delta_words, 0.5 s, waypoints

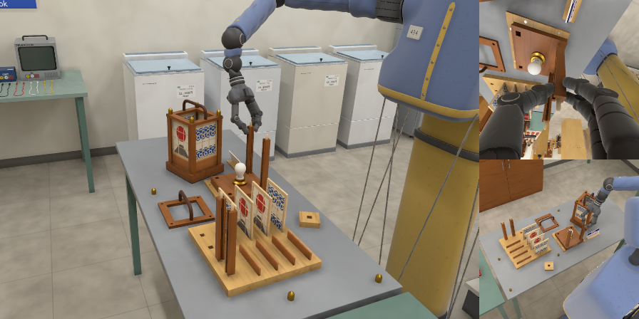R 61 584 1564, 29 88 -38, 80 -1 59, 13, tips 0 -19 176, 15 16 177, -15 17 178. Base. Camera 1620, 2 42 91, 100 -4 0

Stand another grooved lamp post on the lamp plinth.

R left 1 near 1 tipaway 0 open 7t500496500i500504500m500504500 B500500500
